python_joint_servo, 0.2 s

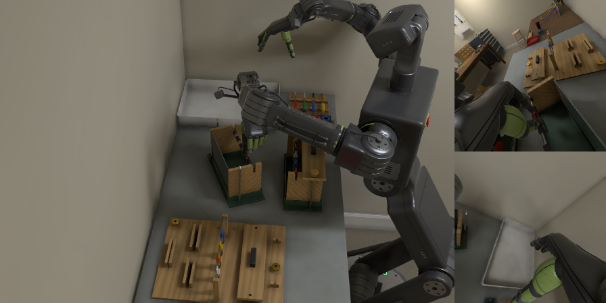R joints 88 58 -58 117 -109 96 -129, 471 -248 329, 0 0 -100, 100 1 0, 96, tips 15 -12 123, 21 106 124, 4 106 125, -13 107 122, -28 104 102. L joints 102 2 -118 74 115 -108 -162, 444 83 152, 7 12 -99, 66 -75 -5, 4, tips 16 -33 124, 16 -60 126, 7 -44 67, -10 -42 60, -22 -40 55. Torso joints 448. Base. Camera -61 1376 1390, 30 -68 -67, -92 -40 -1
right.servo_j([1.529, 1.017, -1.015, 2.039, -1.897, 1.673, -2.244])
right.gripper.move(0.096)
right.move_thumb(0.015, -0.012, 0.123)
right.move_index(0.021, 0.106, 0.124)
right.move_middle(0.004, 0.106, 0.125)
right.move_ring(-0.013, 0.107, 0.122)
right.move_little(-0.028, 0.104, 0.102)
left.servo_j([1.783, 0.036, -2.062, 1.297, 2.012, -1.879, -2.820])
left.gripper.move(0.004)
left.move_thumb(0.016, -0.033, 0.124)
left.move_index(0.016, -0.060, 0.126)
left.move_middle(0.007, -0.044, 0.067)
left.move_ring(-0.010, -0.042, 0.060)
left.move_little(-0.022, -0.040, 0.055)
torso.move(0.448)
base.move(0.000, 0.000, 0.000)

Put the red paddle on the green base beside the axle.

left.servo_j([1.769, 0.033, -2.065, 1.297, 2.001, -1.868, -2.815])
left.gripper.move(0.000)
left.move_thumb(0.016, -0.037, 0.123)
left.move_index(0.016, -0.056, 0.124)
left.move_middle(0.007, -0.044, 0.068)
left.move_ring(-0.011, -0.042, 0.060)
left.move_little(-0.021, -0.040, 0.054)
